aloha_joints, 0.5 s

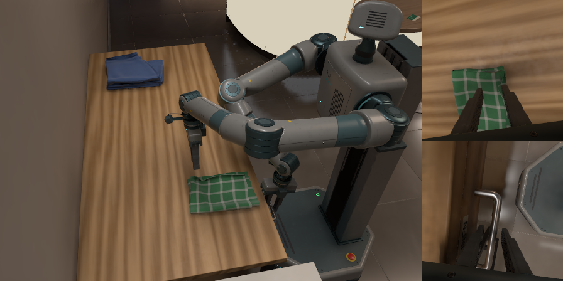R joints 81 -11 -120 107 -116 71 38, 369 140 704, 14 0 -99, -99 1 -14, 35. L joints 99 9 -106 79 98 -86 -114, 653 26 922, 0 17 -99, -4 -98 -17, 39. Torso joints 674. Base. Camera 809 1012 1972, -16 -71 -68, -98 21 0
[1.730, 0.156, -1.857, 1.386, 1.709, -1.504, -1.988, 0.31, 1.406, -0.195, -2.095, 1.870, -2.017, 1.246, 0.659, 0.27, 0.674, 0.000, 0.000, 0.000]

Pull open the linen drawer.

[1.729, 0.156, -1.857, 1.386, 1.709, -1.504, -1.988, 0.31, 1.402, -0.194, -2.098, 1.864, -2.019, 1.243, 0.655, 0.20, 0.674, 0.000, 0.000, -0.001]
